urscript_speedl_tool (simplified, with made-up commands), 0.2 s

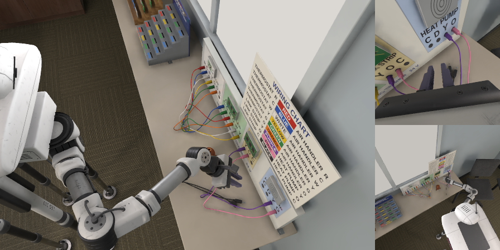R 189 943 334, 69 71 -12, -17 0 -99, 19. Base. Camera 1850, 0 85 53, 100 0 0

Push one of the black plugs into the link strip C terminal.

speedl(in_tool([-0.066, 0.123, 0.141, -0.09, -0.01, 0.11]), a=5)
rq_move(212)
set_base([0.000, 0.000, 0.00])
